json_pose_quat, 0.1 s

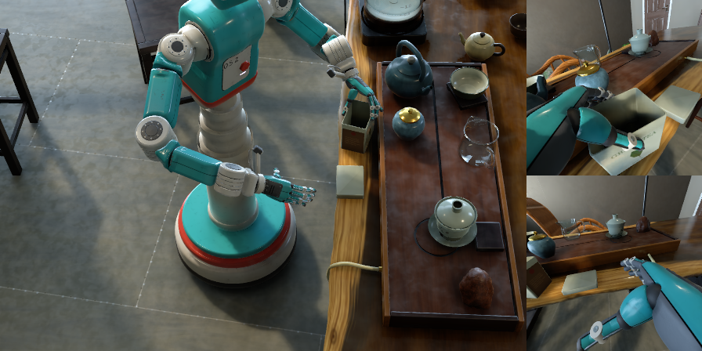R 450 -130 97, -15 83 -54, 98 17 0, 63, tips 10 -21 73, 14 83 73, 3 84 74, -8 83 72, -20 80 58. L 399 121 85, 38 -56 -74, -88 -46 -11, 58, tips 11 4 82, 13 -64 83, 3 -63 82, -8 -63 80, -19 -77 61. Camera 1286 -874 1507, -49 39 -78, 66 75 -4
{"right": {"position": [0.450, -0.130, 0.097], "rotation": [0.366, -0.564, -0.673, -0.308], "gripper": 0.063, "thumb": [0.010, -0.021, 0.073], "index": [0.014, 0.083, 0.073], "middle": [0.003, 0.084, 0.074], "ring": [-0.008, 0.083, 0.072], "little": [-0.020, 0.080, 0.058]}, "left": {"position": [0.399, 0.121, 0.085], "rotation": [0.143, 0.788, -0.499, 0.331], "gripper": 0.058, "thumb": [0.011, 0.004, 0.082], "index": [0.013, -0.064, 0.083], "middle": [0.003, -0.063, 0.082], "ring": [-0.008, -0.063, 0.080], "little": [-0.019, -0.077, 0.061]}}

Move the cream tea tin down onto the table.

{"left": {"position": [0.399, 0.121, 0.084], "gripper": 0.056, "thumb": [0.011, 0.005, 0.082], "index": [0.013, -0.065, 0.083], "middle": [0.003, -0.064, 0.082], "ring": [-0.008, -0.064, 0.080], "little": [-0.019, -0.078, 0.060]}}
